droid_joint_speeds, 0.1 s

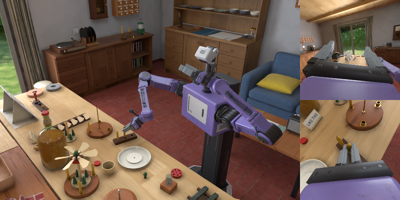R joints 109 47 56 120 10 105 85, 546 -264 829, 62 -47 -63, -60 -80 0, 13. L joints 152 78 86 133 93 14 22, 330 97 1369, 47 -81 34, -78 -57 -27, 94. Torso joints 624. Base. Camera 1132 1113 1852, -44 -77 -47, -86 50 -1

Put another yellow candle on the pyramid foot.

[0.26, 0.54, -0.05, -0.10, 0.13, -0.22, -0.40, 0.91, -0.01, 0.00, 0.00, -0.01, 0.02, -0.01, -0.02, 0.00, -0.001, 0.000, 0.000, 0.00]
